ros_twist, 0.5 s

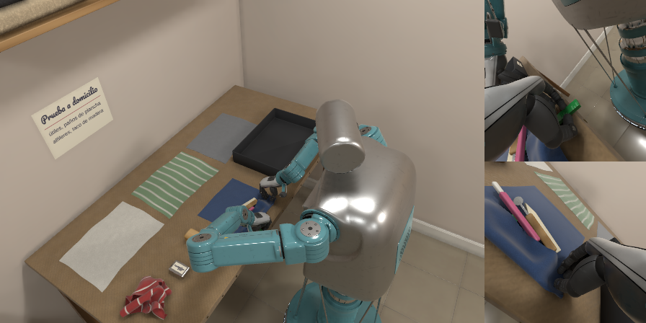R 413 -103 816, 0 0 -100, 100 0 0, 10, tips 15 34 124, 21 59 125, 4 59 125. L 349 63 796, 0 0 -100, 24 97 0, 4, tips 18 -33 106, 18 -59 108, 7 -45 63. Base. Camera -122 808 2006, 43 -60 -68, -84 -55 -6

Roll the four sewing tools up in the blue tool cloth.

right_twist: {linear: {x: 0.000, y: 0.000, z: 0.000}, angular: {x: 0.00, y: 0.00, z: 0.00}}
right_gripper: {position: 0.011}
right_thumb: {thumb_x: 0.000, thumb_y: -0.001, thumb_z: 0.002}
right_index: {index_x: 0.000, index_y: 0.000, index_z: 0.000}
right_middle: {middle_x: 0.000, middle_y: 0.003, middle_z: -0.001}
left_twist: {linear: {x: -0.029, y: 0.008, z: 0.000}, angular: {x: 0.00, y: 0.00, z: 0.00}}
left_gripper: {position: 0.000}
left_thumb: {thumb_x: 0.000, thumb_y: 0.000, thumb_z: 0.000}
left_index: {index_x: 0.000, index_y: 0.000, index_z: 0.000}
left_middle: {middle_x: 0.000, middle_y: 0.000, middle_z: 0.000}
cmd_vel: {linear: {x: 0.000, y: 0.000}, angular: {z: 0.000}}
